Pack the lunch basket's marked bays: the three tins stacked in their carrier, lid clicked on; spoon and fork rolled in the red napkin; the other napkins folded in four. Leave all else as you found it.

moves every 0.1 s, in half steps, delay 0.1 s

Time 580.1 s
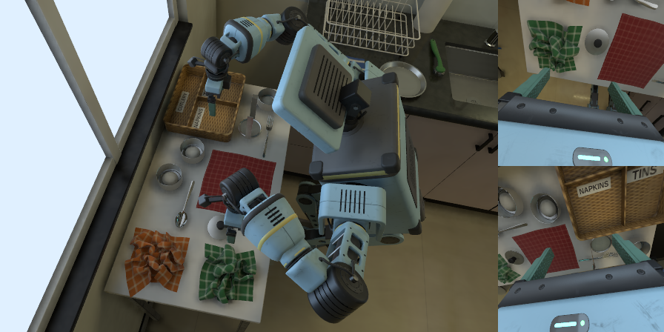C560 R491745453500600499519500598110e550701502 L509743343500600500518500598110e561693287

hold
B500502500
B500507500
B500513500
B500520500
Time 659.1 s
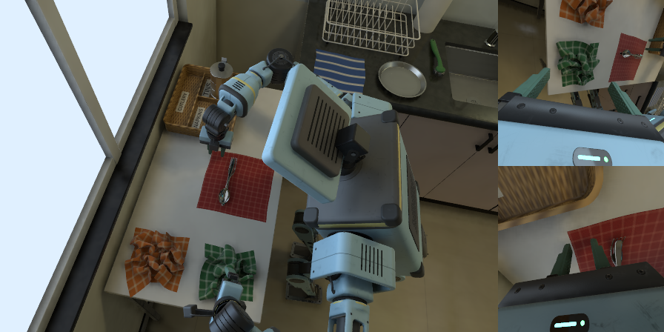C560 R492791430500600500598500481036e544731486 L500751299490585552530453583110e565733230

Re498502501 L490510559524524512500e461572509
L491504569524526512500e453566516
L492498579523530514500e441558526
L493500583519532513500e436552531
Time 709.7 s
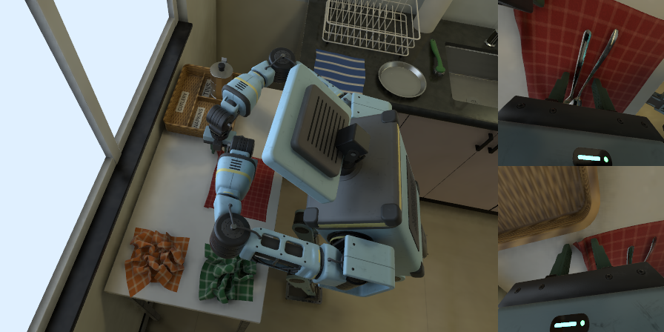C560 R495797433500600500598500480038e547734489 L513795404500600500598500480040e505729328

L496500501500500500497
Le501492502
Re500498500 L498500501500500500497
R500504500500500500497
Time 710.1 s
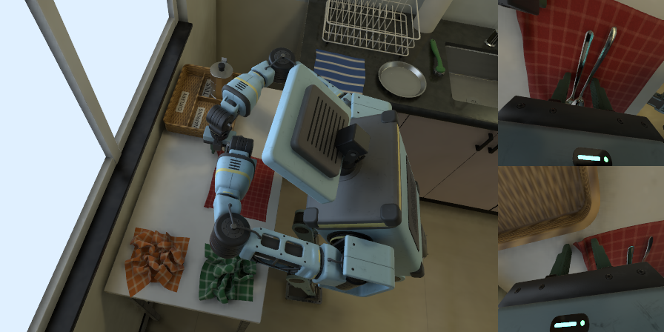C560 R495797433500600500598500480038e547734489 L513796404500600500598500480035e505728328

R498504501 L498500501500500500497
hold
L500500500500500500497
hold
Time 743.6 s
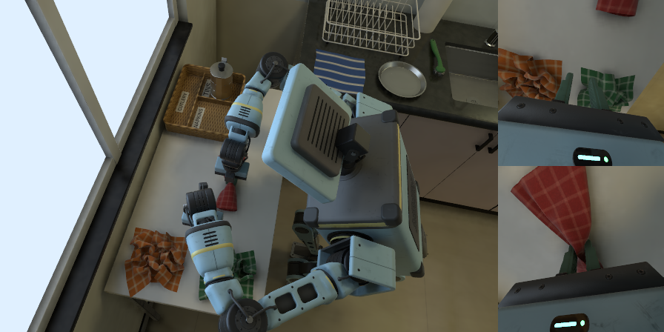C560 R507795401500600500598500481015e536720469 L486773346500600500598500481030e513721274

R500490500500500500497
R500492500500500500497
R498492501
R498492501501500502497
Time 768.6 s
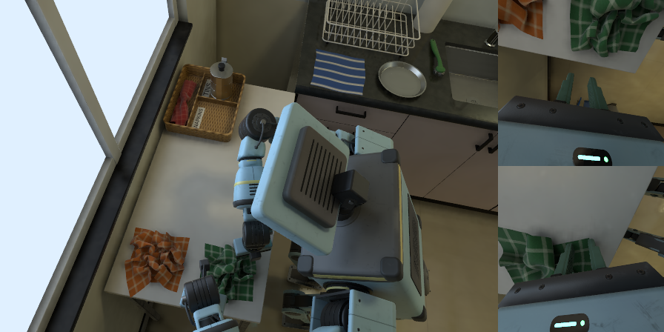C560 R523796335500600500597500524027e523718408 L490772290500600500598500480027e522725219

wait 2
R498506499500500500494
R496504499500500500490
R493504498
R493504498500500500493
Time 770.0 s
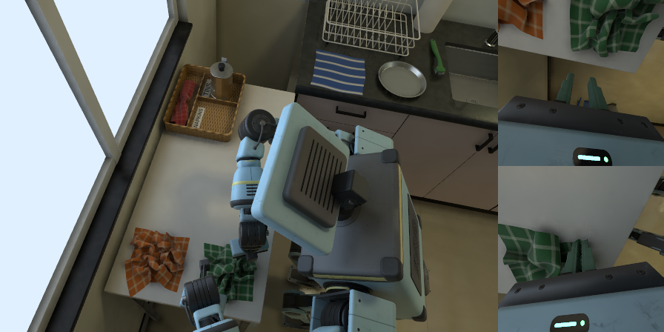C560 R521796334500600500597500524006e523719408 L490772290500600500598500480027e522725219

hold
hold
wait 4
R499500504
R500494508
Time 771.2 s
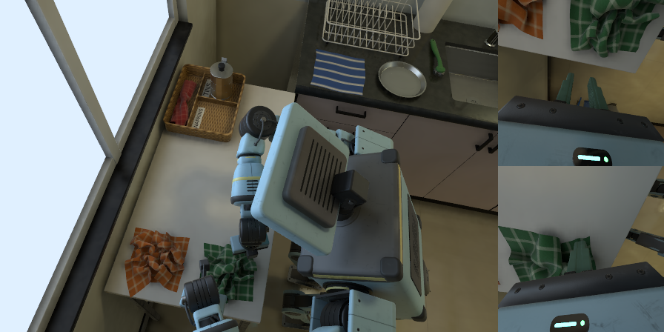C560 R521793337500600500597500523000e524717412 L490772290500600500598500480027e522725219

R506494525500508500500
R506498525500510500500
R506500525502510499500
R504500526502510499500e508488519
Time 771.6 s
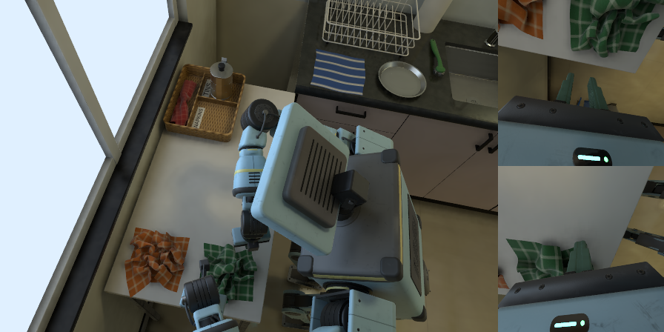C560 R523792343500600500599500517000e525716417 L490772290500600500598500480027e522725219

R504498520500508500500
R502498514500506500500
R502500508
R501500502500500500500
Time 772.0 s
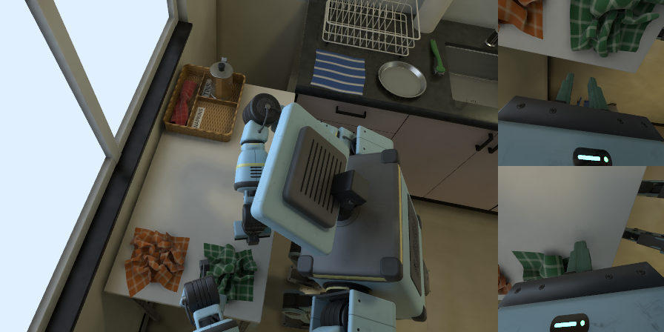C560 R523792347500600500599500512000e526714420 L490772290500600500598500480027e522725219

R500500500
hold
hold
R498500492500498500510
R496500487500494500518
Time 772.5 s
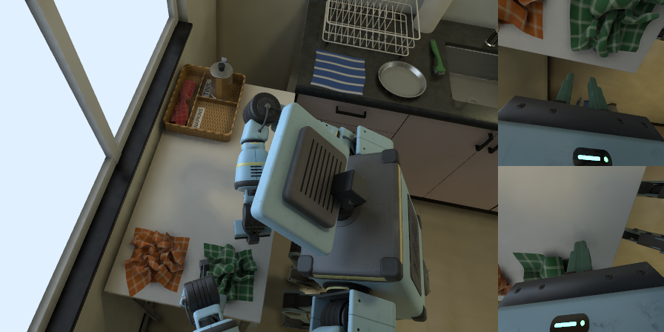C560 R523792346500600500599500512000e526714420 L490772290500600500598500480027e522725219

R494498479500490500500
R493498475500490500516
R492498473500488500500
R492500473500488500506
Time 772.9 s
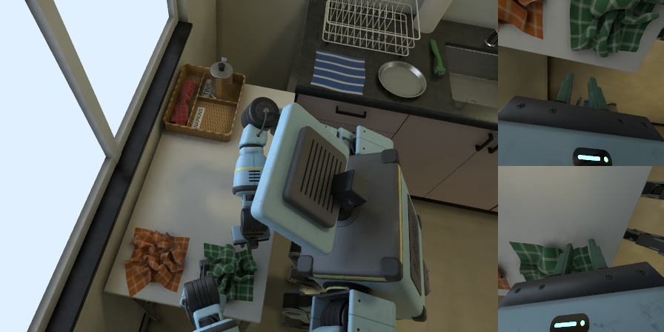C560 R522792341500600500598500520029e525716415 L490772290500600500598500480027e522725220

R493504475500490500500
R494510479500494500500
R496514487500496500500
R498514492
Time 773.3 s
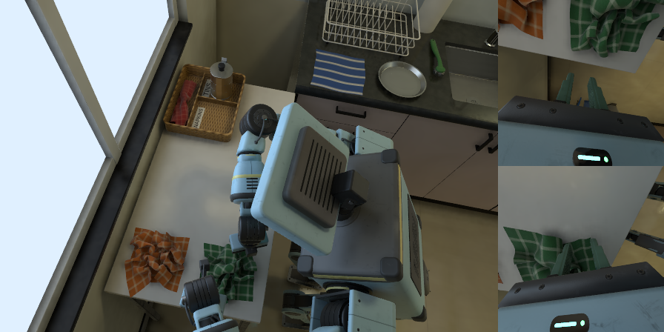C560 R520794337500600500597500526035e524718411 L490772290500600500598500480027e522725220

R499510498
R500508500
R500508500
R500510500
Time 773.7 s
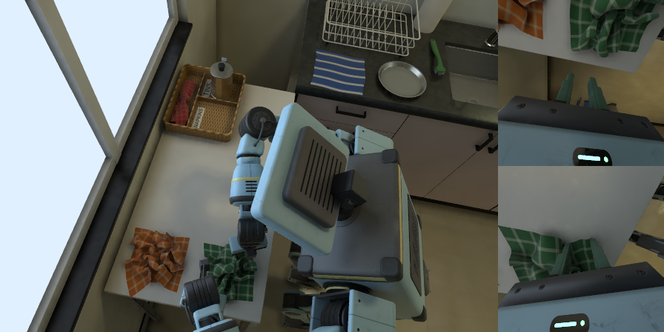C560 R520796336500600500597500526035e523719410 L490772290500600500598500480027e522725220

R500508500
R500506500
hold
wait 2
R500506500500500500494
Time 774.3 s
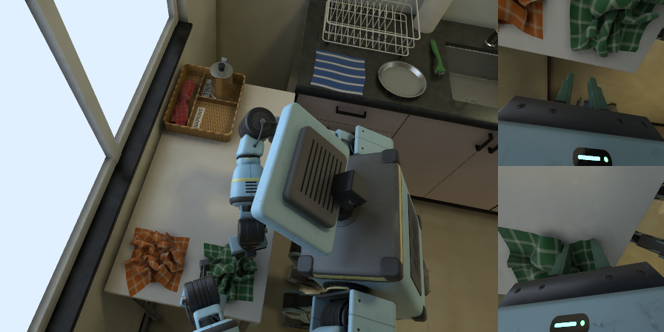C560 R520796336500600500597500526035e523719410 L490772290500600500598500480027e522725219

R498504501500500500490
R498504499
hold
hold
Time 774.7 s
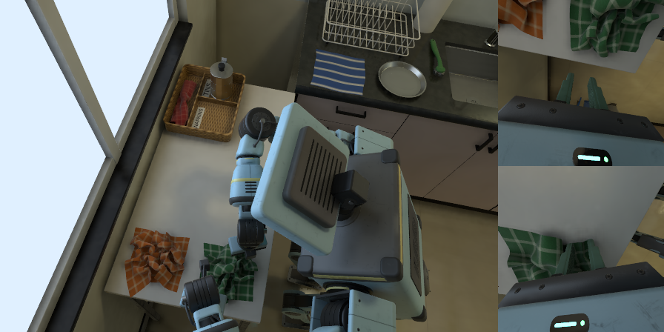C560 R520796336500600500597500526025e523719410 L490772290500600500598500480027e522725219

R498504501
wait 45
R500504500500500500494
R498504501
hold
hold
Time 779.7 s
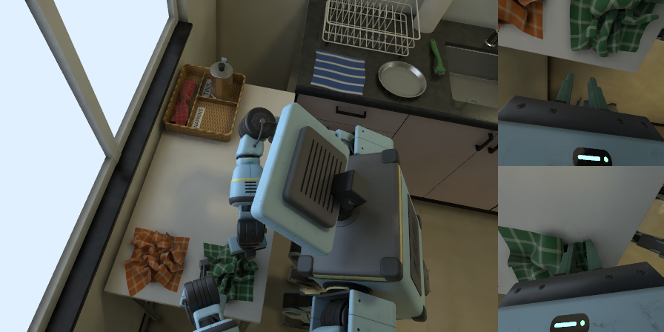C560 R520796336500600500597500526019e523719410 L490772290500600500598500480027e522725219

R498504501500500500495
R498504499
R498504499500500500496
hold
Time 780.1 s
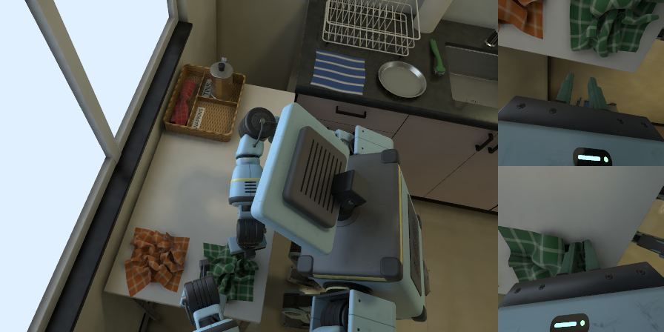C560 R519796336500600500597500526011e523719410 L490772290500600500598500480027e522725219

R498504501500500500497
hold
R498504501500500500497
R498504499
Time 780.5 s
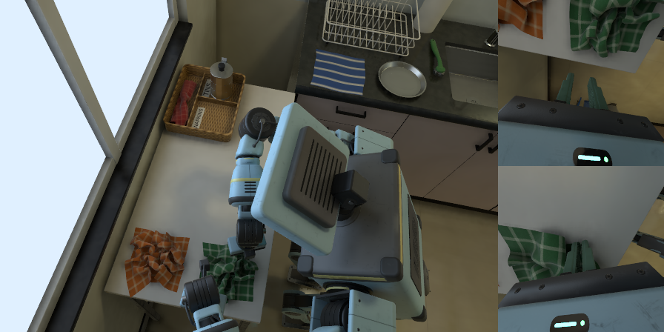C560 R519796336500600500597500526002e523719410 L490772290500600500598500480027e522725219

hold
R498504499
hold
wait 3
R500496506
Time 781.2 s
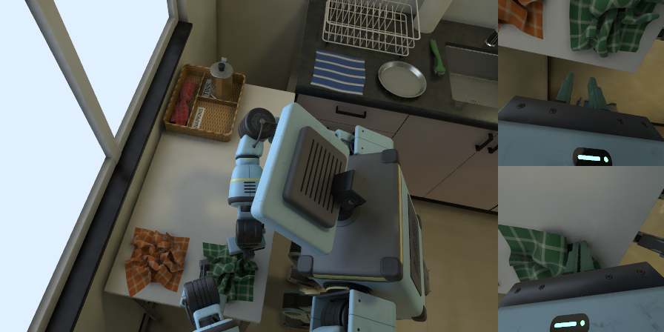C560 R519796336500600500597500526002e523720410 L490772290500600500598500480027e522725219

R502488512
R504482520500502500500
R506480527500506500500
R508486533500510500500e511480528
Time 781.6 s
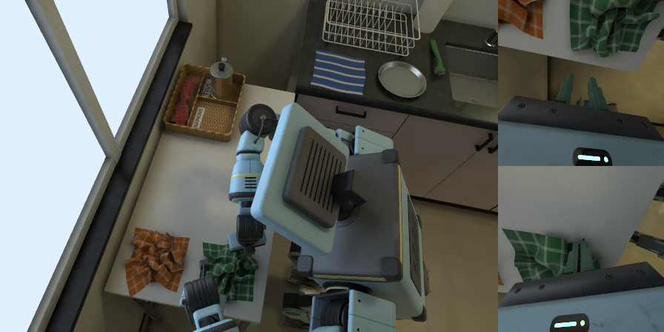C560 R519793340500600500597500524002e524717414 L490772290500600500598500480027e522725219

R507494538500512500500
R508498539502512499500
R508500539500514500500
R508500539500514500500
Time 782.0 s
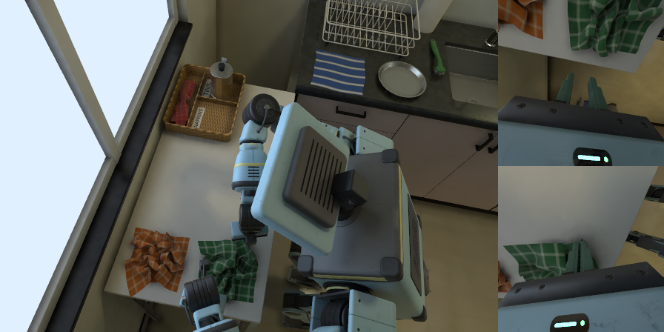C560 R521792348500600500599500515002e527715422 L490772290500600500598500480027e522725219

R508500539500514500500
R508498539500514500500
R510498539500514500500
R510500539502514499500
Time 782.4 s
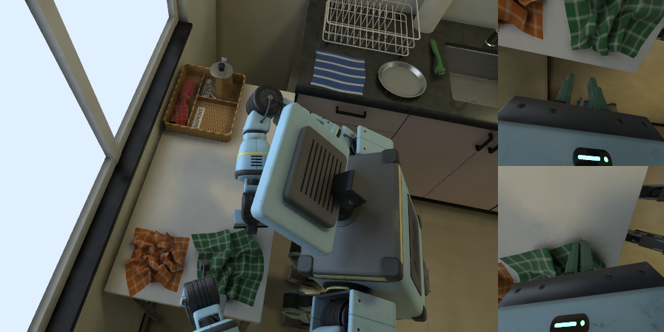C560 R523792357500600500600500504002e530714430 L490772290500600500598500480027e522725219

R508500539502514499500
R508500539500514500500
R508500539500512500500e521490535
R508498539500514500500
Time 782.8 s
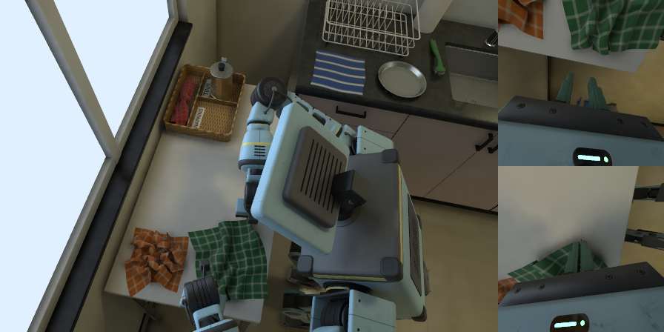C560 R525792365500600500600500494002e533713438 L490773290500600500598500480027e522725219

R510498539500514500500
R510500539500514500500
R508500539502514499500
R505500530502510499500
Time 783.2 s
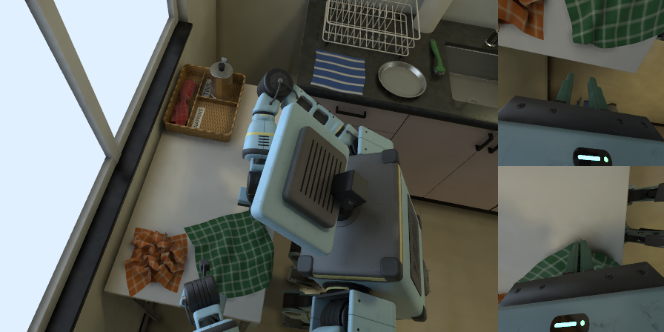C560 R527792374500600500599500484002e538713446 L490772290500600500598500480027e522725219

R504500520500506500500
R503500510
R501500504500502500500
hold
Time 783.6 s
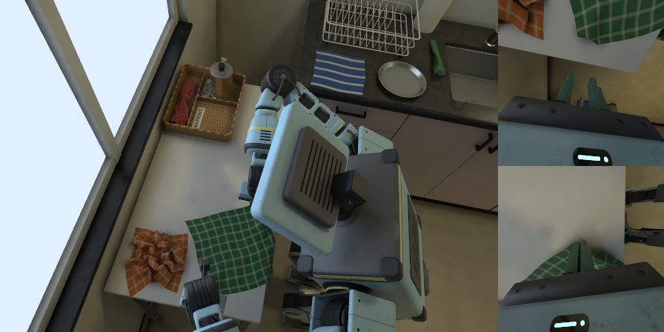C560 R527792376500600500598500481002e540713448 L490772290500600500598500480027e522725219

hold
hold
L495502518500496500500
L492502536500494500500
L488504556500492500500
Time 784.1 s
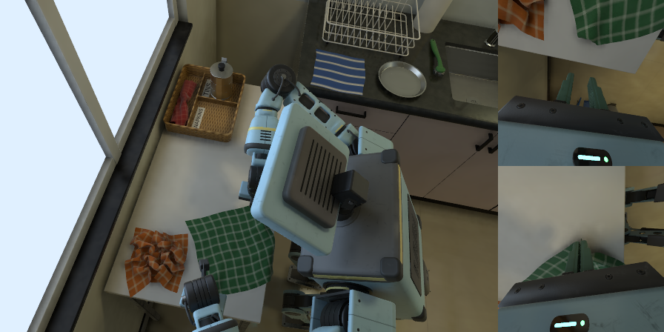C560 R527792376500600500598500480002e540713448 L489773292500600500598500482027e519724222

L485506569500490500503
L483506574500488500500
L483506574500488500500e459486566
L483506576500488500500e463488565
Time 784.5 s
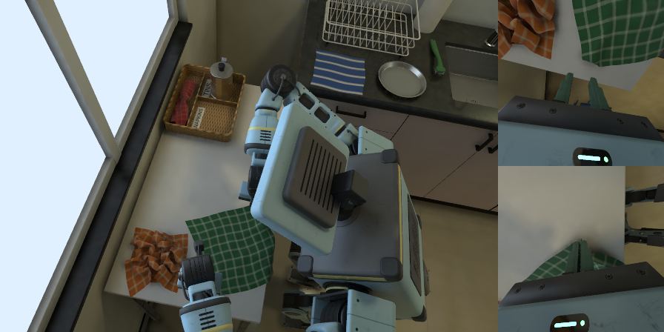C560 R527792376500600500598500480002e540713448 L486774307500600500599500490030e510722235

L483506576501488502500e466490569
L483506574501488502500e470494567
L483504574500488500504e473498569
L483506574502488499500e476498572
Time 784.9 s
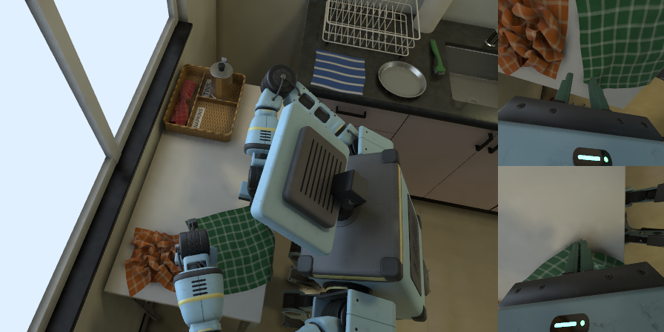C560 R527792376500600500598500480002e540713448 L482775323500600500600500499030e503721251

L484510574502488499500
L484512574500488500500
L486514573500486500500
L486518573501484502500
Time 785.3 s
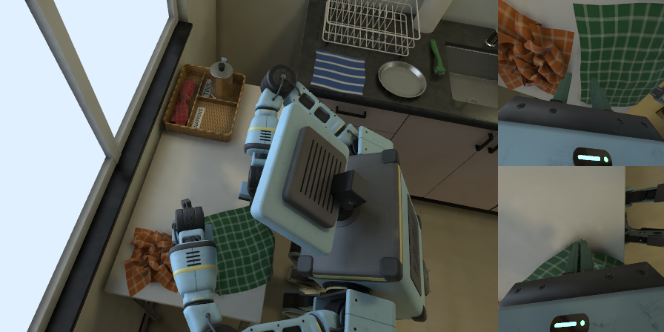C560 R527792376500600500598500481002e540713448 L479777339501600500600499508034e499721267

L486520573501484502500e493504573
L486524573500486500500
L488526570500486500500
L491538559502488499500
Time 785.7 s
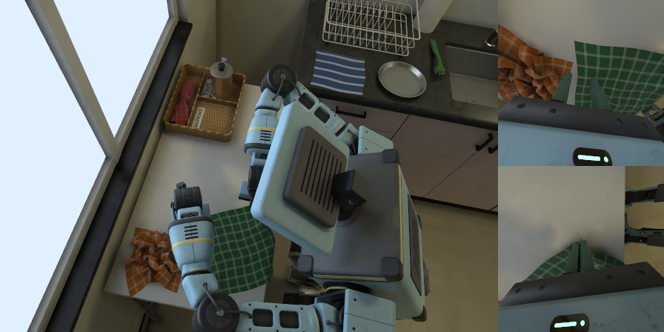C560 R527792376500600500598500481002e540713448 L476782355501600499598500520034e498724283

L492548544502490501500
L496548522501494502500
L500538506
L500520500
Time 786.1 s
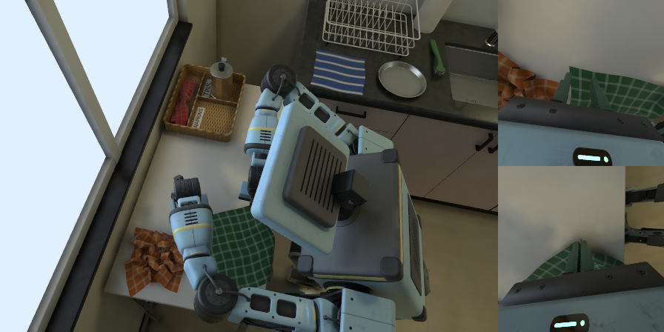C560 R527792376500600500598500481002e540713448 L475791363500600500597500526034e497730289

hold
hold
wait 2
L500502500
L500506500
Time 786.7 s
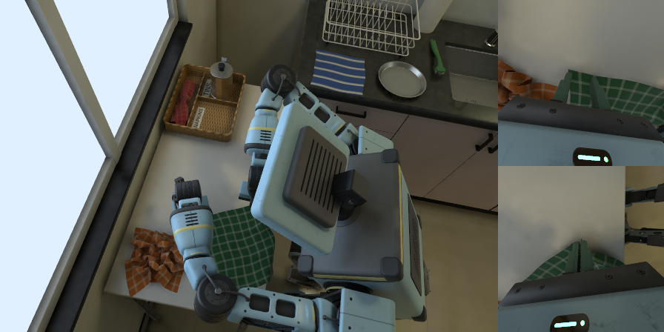C560 R527792376500600500598500481002e540713448 L475793362500600500597500526034e497730289

L500510500
L500512500e500502500
L500512500e500502500
L500510500e499502504
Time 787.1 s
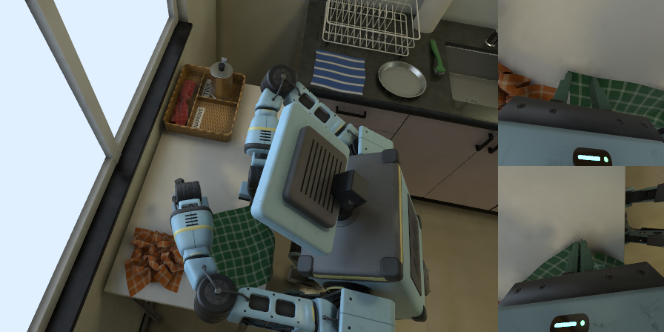C560 R527792376500600500598500480002e540713448 L475795362500600500597500526034e497731289

L500510500e500504500
L500508500e500502500
R500500500
hold
